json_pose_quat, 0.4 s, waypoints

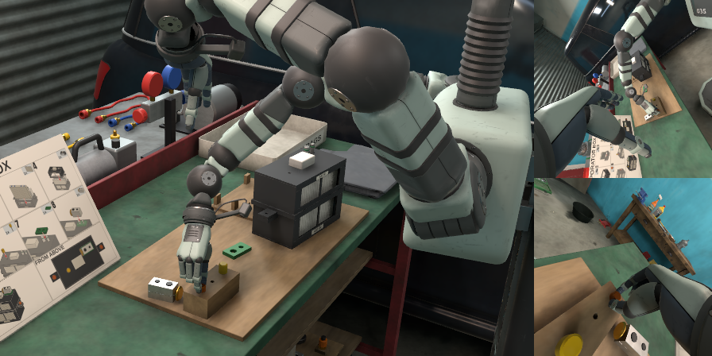R 502 17 71, -11 6 -99, -5 100 7, 6, tips 13 26 104, 13 51 105, 6 37 60, -8 34 53. L 443 201 493, 0 -1 -100, -17 98 -1, 81, tips 13 10 103, 18 -89 104, 3 -89 105, -11 -90 102. Camera 63 1171 859, 24 -88 -41, -96 -29 6
{"right": {"position": [0.502, 0.017, 0.071], "rotation": [0.056, 0.028, -0.997, -0.034], "gripper": 0.006, "thumb": [0.013, 0.026, 0.104], "index": [0.013, 0.051, 0.105], "middle": [0.006, 0.037, 0.060], "ring": [-0.008, 0.034, 0.053]}, "left": {"position": [0.443, 0.201, 0.493], "rotation": [0.002, 0.087, -0.996, 0.005], "gripper": 0.081, "thumb": [0.013, 0.010, 0.103], "index": [0.018, -0.089, 0.104], "middle": [0.003, -0.089, 0.105], "ring": [-0.011, -0.090, 0.102]}}

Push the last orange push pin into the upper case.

{"right": {"position": [0.502, 0.016, 0.074], "gripper": 0.000, "thumb": [0.014, 0.035, 0.102], "index": [0.014, 0.043, 0.102], "middle": [0.006, 0.037, 0.055], "ring": [-0.008, 0.034, 0.049]}}
